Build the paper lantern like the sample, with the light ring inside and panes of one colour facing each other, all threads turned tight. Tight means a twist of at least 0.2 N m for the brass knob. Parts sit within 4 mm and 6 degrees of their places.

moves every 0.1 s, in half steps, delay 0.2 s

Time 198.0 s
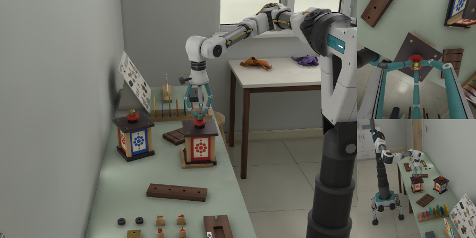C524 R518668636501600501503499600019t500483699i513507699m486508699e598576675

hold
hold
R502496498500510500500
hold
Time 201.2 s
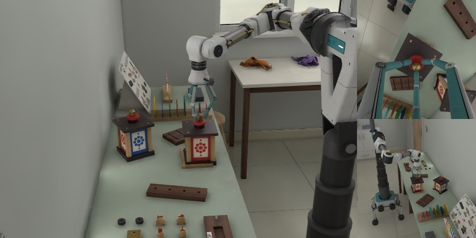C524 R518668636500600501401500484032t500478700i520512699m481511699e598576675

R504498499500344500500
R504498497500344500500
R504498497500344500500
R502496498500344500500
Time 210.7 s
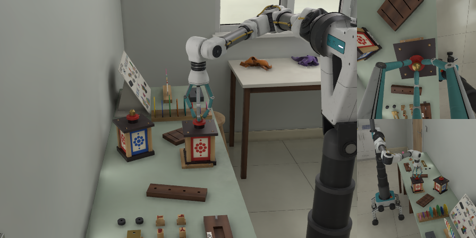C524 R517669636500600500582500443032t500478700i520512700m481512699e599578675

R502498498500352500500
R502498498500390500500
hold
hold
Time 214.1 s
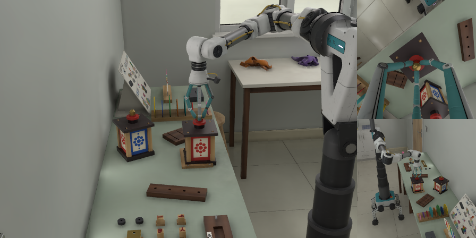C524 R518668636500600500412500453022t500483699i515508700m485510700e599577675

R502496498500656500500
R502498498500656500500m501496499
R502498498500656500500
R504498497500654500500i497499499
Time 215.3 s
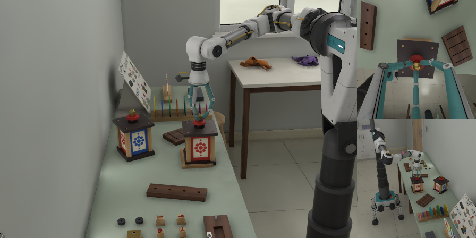C524 R518668636500600500540500592022t500483700i515509700m484507699e599578675

Rm504500499
hold
Rt500499499i499500499m501502499
Rt500495499i502502499m498503499
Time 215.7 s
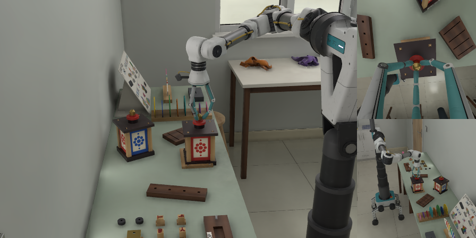C524 R517668636500600499556500583022t500483699i515509699m485508699e599578675

Rt500495500m497503500
Ri503502500m497503500
R503498495i503501501m497501501
hold
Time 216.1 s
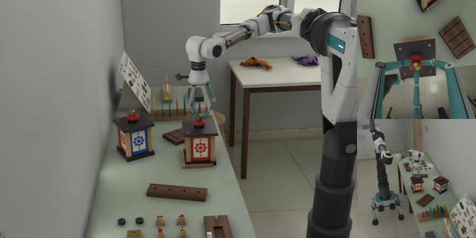C524 R517668637500600499556500583029t500478699i517510698m483511699e599578675

R503498495500494500500
R502498498500454500500
R502498498500410500500
R502498498500374500500
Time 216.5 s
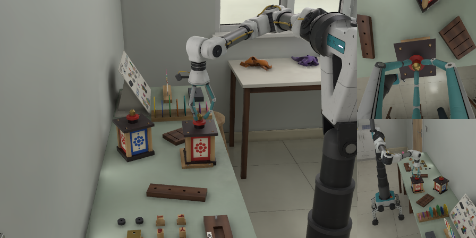C524 R518668636500600499555500584032t500477699i519511699m480512700e599578675

R502498498500356500500
R504496497500350502500
R504496497500346502500
R504496497500346502500
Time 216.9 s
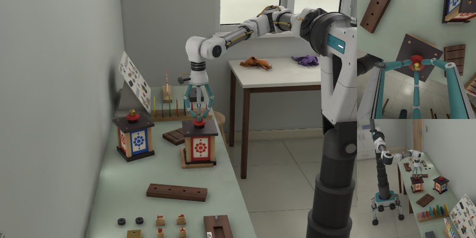C524 R517669636501600499504501600032t500477699i519511699m480512700e599578675

R502498498500344500500
R502498498500346500500
R502498498500346500500
R502496498500346500500
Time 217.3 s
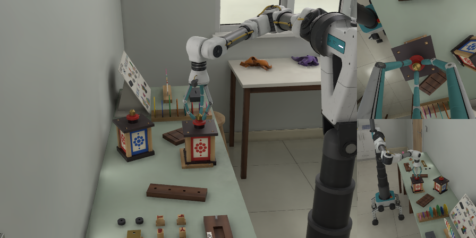C524 R518668636500600500423500563032t500477699i519511699m480512700e599578675

R502496498500344500500
R502496498500344500500
R502498498500344500500
R502498498500346500500
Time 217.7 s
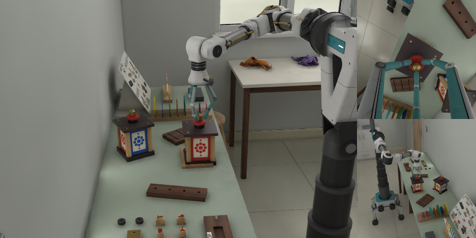C524 R518668636500600500401500486032t500477699i519511699m480512700e599578675

R504498497500346500500
R504498499500346502500
R504498499500344502500
R502496500500344500500
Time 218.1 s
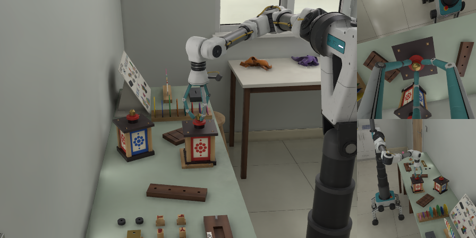C524 R518668636500600500443500418032t500477699i519511699m480512700e599578675

R502496498500344500500
R501498496500346500500e498492502
R502498498500346500500
R502496498500346502500
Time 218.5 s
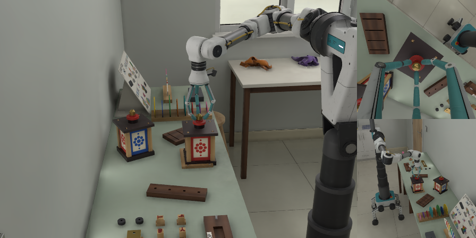C524 R518668636500600500523500403032t500477699i519511699m480512700e599578675

R502496498500346500500
R504498497500344500500
R502498498500344500500
R502498498500344500500
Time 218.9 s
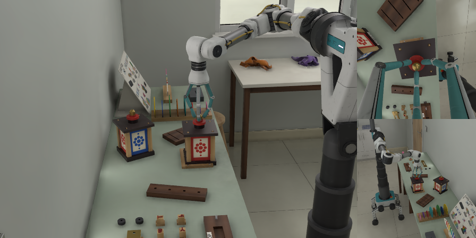C524 R518668636500600500587500451032t500477699i519511699m480512700e599577675

R502498498500354500500
R504498497500392500500
R504496497500436500500
hold
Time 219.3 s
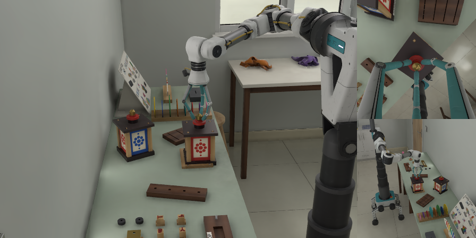C524 R517668636500600500596500529032t500477699i519511699m480512700e599577675

R502496498
hold
hold
Rt500502500i498499500m503498500
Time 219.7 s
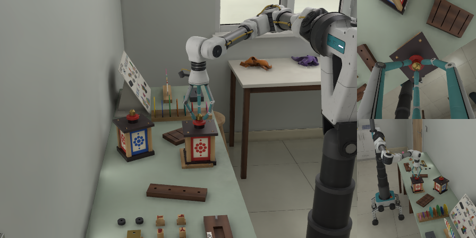C524 R518668636501600500588499547032t500477699i519511699m480512700e599577675

Rt500504500i497498500m504497500
Rt500504500i497498500m504497500
Rt500501500i499500500m502499499
Rt500509498i489494497m512493496
Rt500518494i477487491m524487490
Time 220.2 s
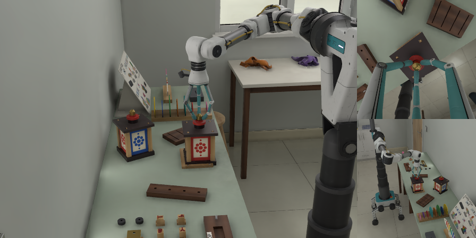C524 R518668636501600500588500547024t500481699i516509699m484509700e599577675

Rt500520492i474485489m527485488
Rt500513495i483490493m518489492
Rt500510496i486491494m515490494
Rt500509497i487491495m514490494
R502496498500508502500t500510497
R502496498500546502500t500512496i484490493m517489493
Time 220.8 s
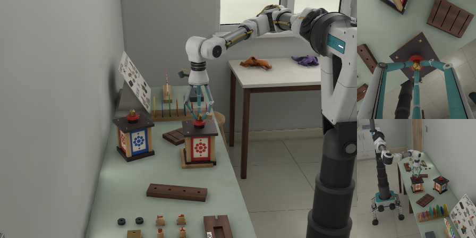C524 R518668636501600500588499547019t500484698i514508699m486508699e599577675

R502496498500590500500
R502496498500626500500
R502496498500644500500
R502496498500652500500
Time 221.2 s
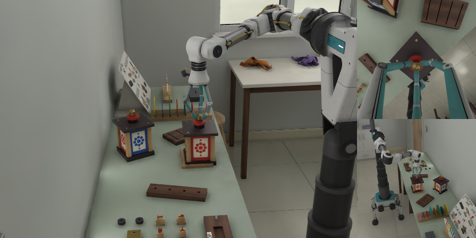C524 R518668636500600500598500521019t500484698i514508698m486508699e599577675

R502496498500654500500
R502496498502654500500
R502496498502654500500
R502496498502654500500m517488493
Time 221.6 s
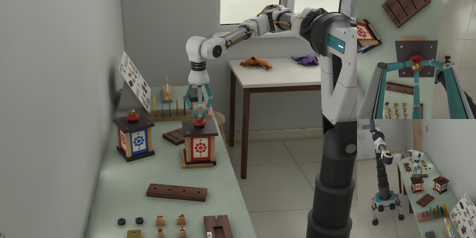C524 R518669636500600500589500454019t500484698i514508698m486508699e599577675

R502496498502656500500
R502496498500656500500
R504496497500656500500
R504496499500656500500
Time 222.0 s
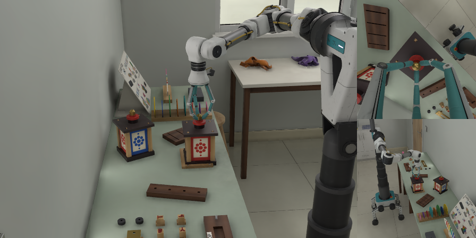C524 R517669636500600500526500403019t500484698i514508698m486508699e599578675

R504496497502654500500t500513496i483491493m516487493
R504496497502654500500
R504496497502654500500
R504496497500656500500
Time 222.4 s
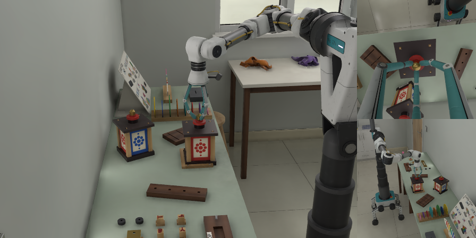C524 R517669636500600500438500422019t500483698i514508698m486508699e599578675

R504496497500656500500
R504496497500656500500
R504496497500654500500
R504496497500654500500i485490494
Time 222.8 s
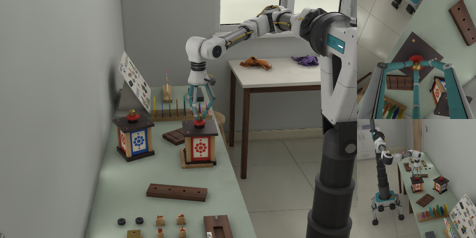C524 R517669636500600500400500493019t500483698i513508698m486507699e599578675

R504496497500654500500i484490493m518487492
R503496495500656500500t500515495i481488492m521486491
R503496495500656500500t500518494i478487490m523484489
R501496496500656500500i477486490m524483489
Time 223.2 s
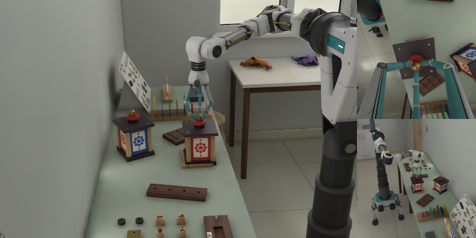C524 R518669637500600500427501568019t500484698i513508698m486508699e599578675

R501496496500654500500
R501496496502654500500i478486490
R501496496502648500500m523484489
R501496496500610500500
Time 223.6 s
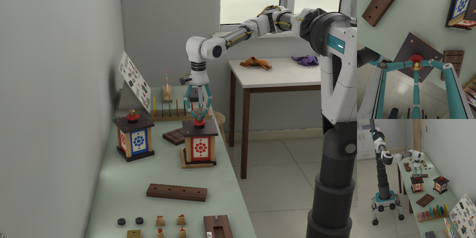C524 R518669637500600499501501600019t500484698i513508698m486507699e599578675

hold
hold
R502496498500510500500
hold
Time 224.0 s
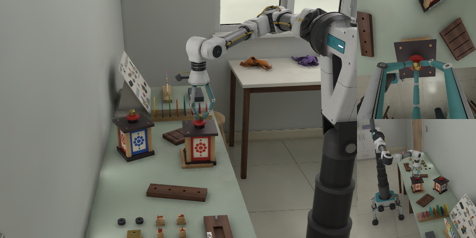C524 R518669636500600499554500584019t500484698i513508698m486508699e599578675

Rt500517494i479486490m522484489
hold
R501494496t500513496i484489494m517488493
Rt500504499i494496498m506496498
Rt500499500i500501500m499500500
Rt500499500i501501500m499500500
Rt500498500i501500500m499500500
Rt500498500i501500500m499500500
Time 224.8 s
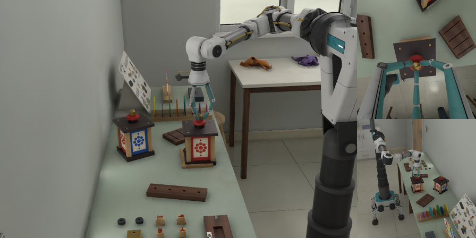C524 R518668636501600499557500583022t500483698i515510699m485509699e599578675

R502498498
Ri501500499m499500499
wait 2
R502498498500492500500
R502498498500454500500
R502496498500410500500t500499501i501500501m499501501
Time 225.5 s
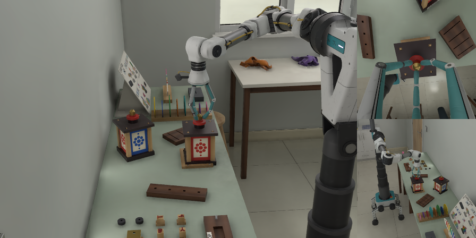C524 R517668636501600499556500583026t500480698i517510698m483509698e599578675

R502496498500374502500
R504496497500356502500m499501501
R504498499500350500500t500499500i501501500m499501500
R504498499500346500500t500498500
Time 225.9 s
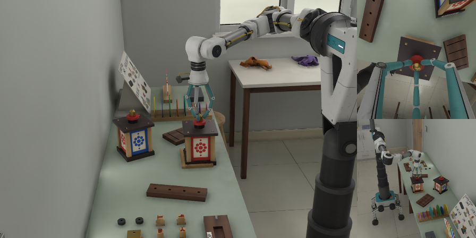C524 R517668636500600500514500599029t500479699i518510699m482510699e599579675

R502498498500346500500i501501500
R502498498500346500500
R502496498500346500500
R502498498500344500500
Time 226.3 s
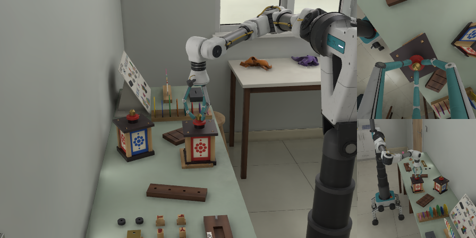C524 R518668636500600500437500578031t500478699i519511699m481511699e599578675

R502498498500344500500
R502498498500344500500
R504496497500346500500
R504496497500346500500
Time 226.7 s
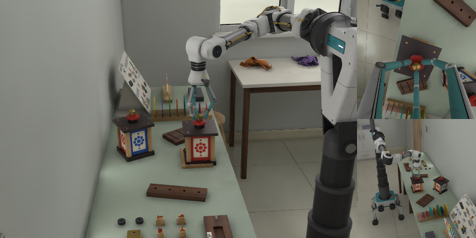C524 R517668636500600500400500506031t500477699i519511699m481511699e599579675

R504496497500346500500
R502498498500344500500
R502498498500344500500
R502498498500344500500
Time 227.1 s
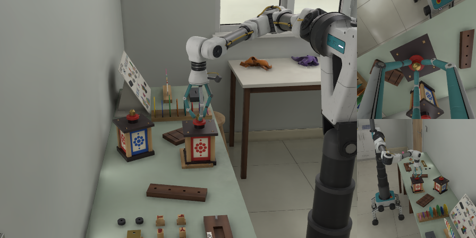C524 R518668636500600500428500431031t500477699i519511699m481511699e599578675

R502498498500346500500
R504498497500346500500
R504498497500346500500
R504496497500344500500
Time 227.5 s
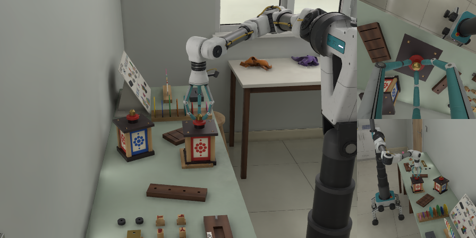C524 R517668636500600500502500400031t500477699i519511699m481511699e599578675

R502496498500344500500
R502496498500344500500
R502498498500346500500
R502498498500346500500
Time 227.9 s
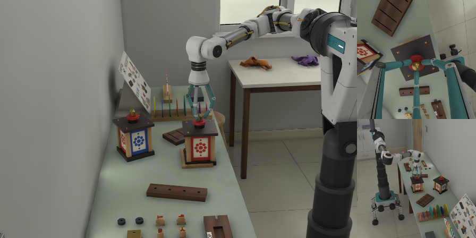C524 R518668636500600500575500434031t500477699i519511699m481511699e599578675

R502498498500346500500
R502498498500352500500
R502496498498390500500
hold
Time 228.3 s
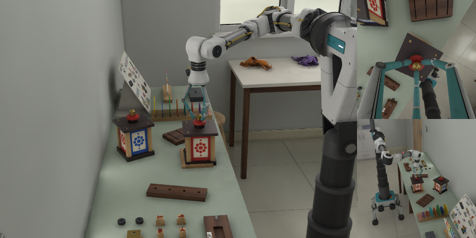C524 R518668636501600500599499511031t500477699i519511699m481511699e599579675

hold
R504498497500490502500
hold
R504498497
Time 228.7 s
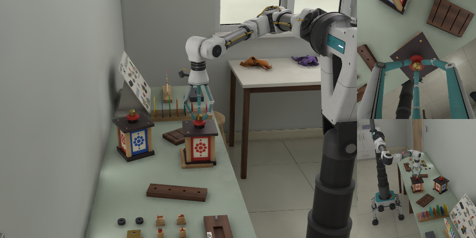C524 R517668636501600499589500546031t500477699i519511699m481511699e599578675

hold
Rt500502500i499499500m502499500
Rt500505500i497498500m504498500
hold
Rt500504500i497498500m503498500
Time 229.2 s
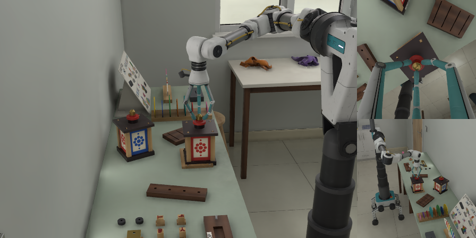C524 R518668636500600500588500547031t500478699i519511699m481511699e599578675

Rt500506498i493496498m507496498
Rt500516494i480488492m520488492
Rt500519493i477486490m523487490
Rt500519493i476486490m524486489
R504496497500508500500t500517494i478488491m523487490
R504496497500546500500m522487490
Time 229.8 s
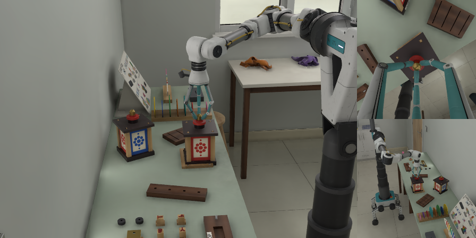C524 R517669636500600500588500547019t500485698i514508698m486508699e599578675

R504496497500590500500t500516495i479489492m521488491
R502496498500626500500t500515495i479490492
R502496498500644500500i479491492m519487492
R502496498500652500500i478491492
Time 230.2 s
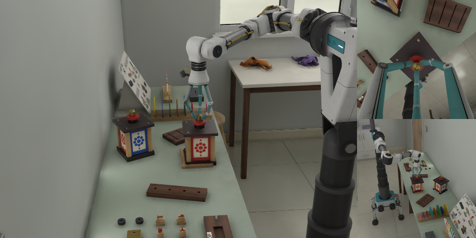C524 R517669636500600500595500530019t500485698i515507698m487508698e599578675

R504496497500654500500
R504496497500654500500
R503496495500654498500
R501496496500654498500
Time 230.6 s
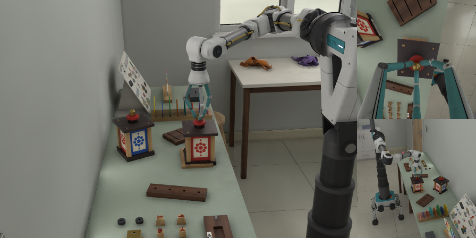C524 R517669636500600500589500454019t500485698i515508698m486508699e599578675

R501496496500656498500
R502496498502656500500
R502496498502656500500t500517494i476489490m523486490
R502496498502654500500t500519493i475489489m524485489
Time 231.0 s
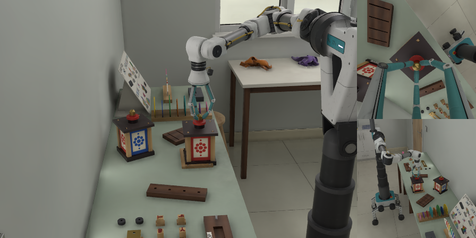C524 R518669636500600499536499407019t500484698i515508698m486508699e599579675

R501496496500654500500
R501496496500656500500
R501496496500656500500t500520492i473488488m526484487
R501496496500656500500t500522492i470487487m529482486e500488502
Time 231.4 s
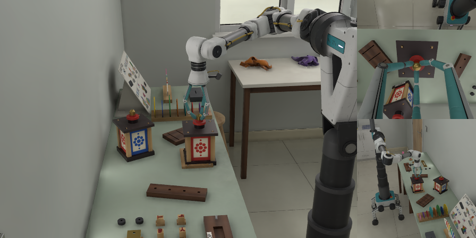C524 R518669637501600500447500415019t500485698i514508698m486508698e599579675

R502496498500654500500i470486486
R502494498500654500500t500521493i472487488m528483487
R502496498500654500500t500518493i475489489m526484488
R502496498502656500500t500514495i479491492m521487491
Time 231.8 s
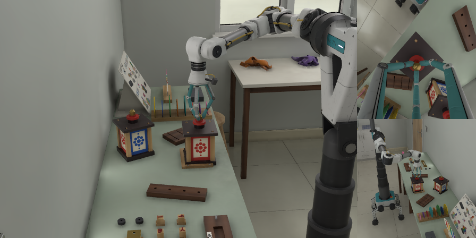C524 R518669636500600500402500482018t500485698i514508698m486508699e599578675

R502496498502656500500i479492492
R502496498502656500500t500515495i479491492
R502496498500648500500t500516495i478491491m522487490
R502496498500610500500
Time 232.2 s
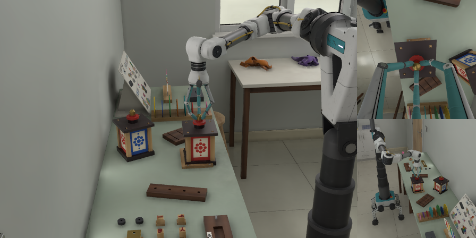C524 R518669636500600500420500561019t500485698i514508698m486508699e599578675

hold
hold
hold
hold
